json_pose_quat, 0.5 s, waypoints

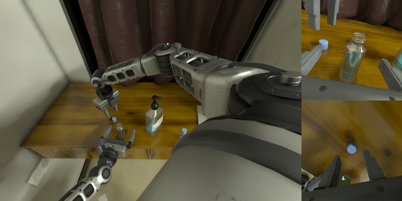R 524 -237 830, 0 0 -100, 14 -99 0, 43. L 423 -213 799, 52 -84 -17, -85 -53 0, 110. Base. Head -48 45. Camera 94 -60 1337, 47 -52 -71, -74 -67 0
{"right": {"position": [0.524, -0.237, 0.830], "rotation": [0.000, 0.998, 0.068, -0.001], "gripper": 0.043}, "left": {"position": [0.423, -0.213, 0.799], "rotation": [0.313, 0.668, -0.370, 0.564], "gripper": 0.110}, "base": [0.000, 0.000, 0.000], "head": [-0.836, 0.787]}

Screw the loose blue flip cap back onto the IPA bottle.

{"right": {"position": [0.523, -0.237, 0.821]}}
